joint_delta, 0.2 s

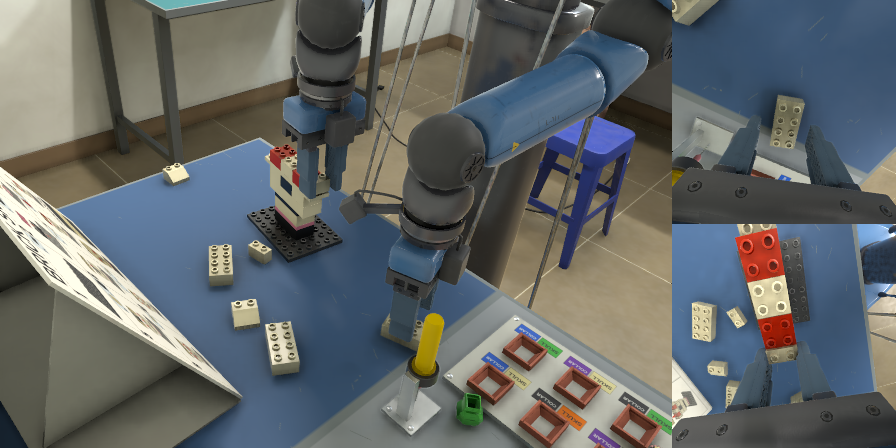R joints -40 -6 103 0 -98 -41, 328 -10 123, 0 0 -100, -99 17 0, 30. L joints -6 -12 95 0 -84 113, 353 187 46, 0 0 -100, -96 -29 0, 52. Torso joints 820. Base. Camera 785 457 539, -58 -55 -59, -72 69 7

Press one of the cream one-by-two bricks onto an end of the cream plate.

R500500495500504500470 L500500499500500500500 B500500500
